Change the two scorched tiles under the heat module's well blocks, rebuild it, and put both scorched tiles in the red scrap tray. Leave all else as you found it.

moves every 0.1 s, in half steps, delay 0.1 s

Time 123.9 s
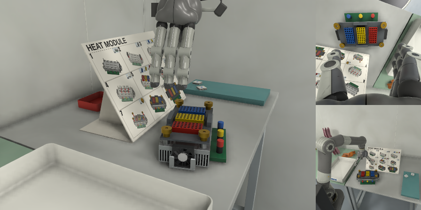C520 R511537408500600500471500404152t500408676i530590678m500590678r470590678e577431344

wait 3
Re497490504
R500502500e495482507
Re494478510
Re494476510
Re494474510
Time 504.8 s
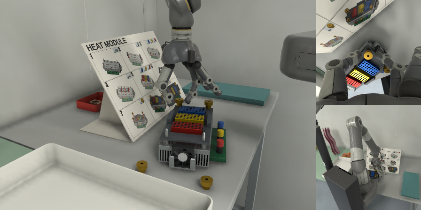C520 R515567441500600500590500543037t500469675i530625657m500529678r470624658e543413398

R500498500r500501499
hold
hold
hold
R500480500
R500460496500496500500
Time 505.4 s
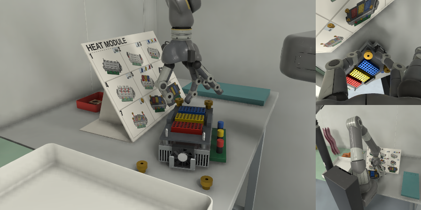C520 R515566441500600500590500543037t500469675i530625657m500529678r470625657e545412397

R493446481500482500500
R484446463500460500500
R470464437500432500500
R462486412499410498500
R459498404499400498500
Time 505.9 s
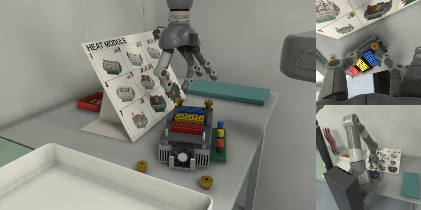C520 R511554431499600500566500575037t500469675i530625657m500529678r470625657e555405391

R458500403500398500500
R459500404500398500500
R459500404500400500500
R459504404498402501500
R459508406497402499500
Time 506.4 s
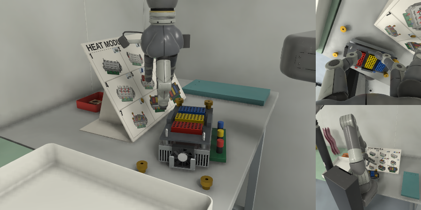C520 R499554404500600501474499597037t500469675i530625657m500529678r470625657e555405386

R462524412498406501500
R466544419498416501500
R473568437500436500500
R482582460498458501500
R492574479498478501500
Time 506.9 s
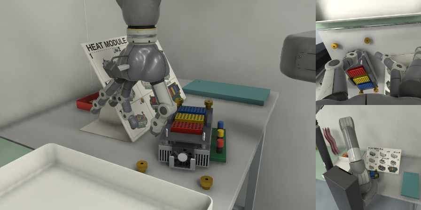C520 R490566382500600501414500551037t500469675i530625657m500529678r470625657e542415383

R497554495
R501528502499500503500
R501510502
R503500501
hold
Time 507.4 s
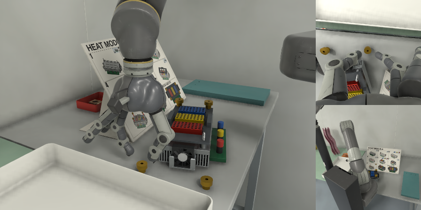C520 R490576381500600500411500545037t500469675i530625657m500529678r470625657e537420383

hold
hold
hold
R500520500
R500538500
R500540500
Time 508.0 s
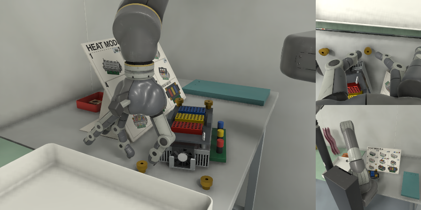C520 R490580381500600500411500546037t500469675i530625657m500529678r470625657e534423383

R500528500
R503514501
hold
hold
hold
Rt500507501m500491500
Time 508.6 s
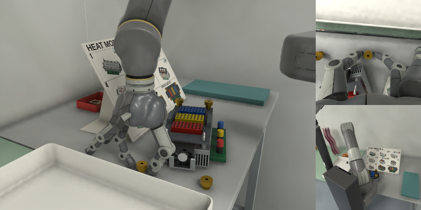C520 R490584381500600500411500546037t500469675i530625657m500529678r470625657e532425383

Rt500511501m500488500
Rt500511500m500493499
Rt500505500m500494500
Rt500502499i500499501m500494498r500499501
Rt500505497i500494505m500486495r500496504
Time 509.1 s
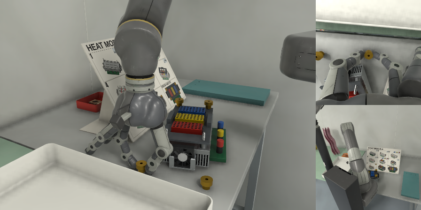C520 R490584381500600500411500546021t500477676i530625657m500522679r470625657e532425383

Rt500510496i500493506m500481492r500493506
Rt500511496i500492506m500481493r500492507
R500494500t500512496i500492506r500490508
R500486500i500492506r500492506
R500478500i500492505
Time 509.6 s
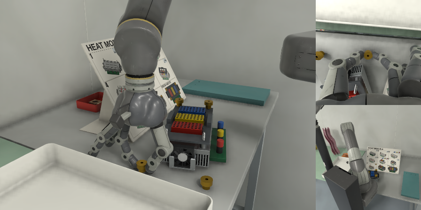C520 R490583381500600500411500546019t500477676i530614666m500519678r470613667e533424383

R500476500i500492505r500496503
R500480500i500492505r500497502
R500490500499500498500i500492505
Ri500492505
Ri500492504
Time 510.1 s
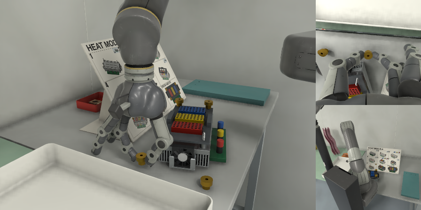C520 R490579381500600500411500546019t500477676i530602673m500519678r470608670e535422383

hold
R503488501
R501470502i500497501r500499500
R504446503500496500500
R507428505500490500500r500498501
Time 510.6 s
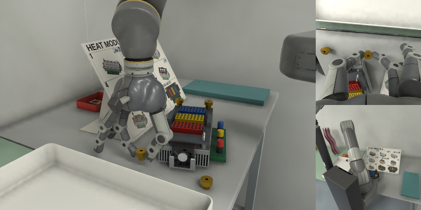C520 R490573381500600500411500545019t500477676i530595676m500519678r470606671e539418384

R518420513500476500500m500482493r500495503
R533426526500456500500
R547446539502438499500
R556474548501424497500
R549502540499434498500
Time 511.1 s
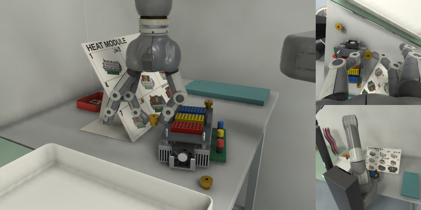C520 R500556389499600500400499499019t500477676i530594676m500519678r470602674e555405393

R529522526499460498500
R513524512501482497500
hold
hold
hold
